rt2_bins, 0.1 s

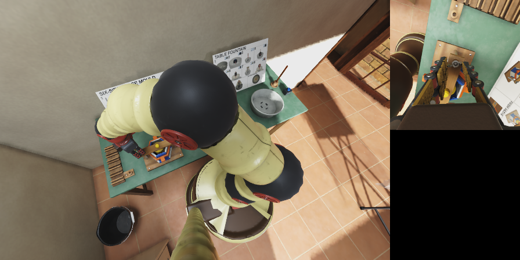R 314 402 181, 0 0 -100, 87 49 0, 32. Camera 33 181 903, 40 -11 -91, -26 -97 0

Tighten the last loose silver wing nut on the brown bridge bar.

0 128 127 128 127 127 165 193
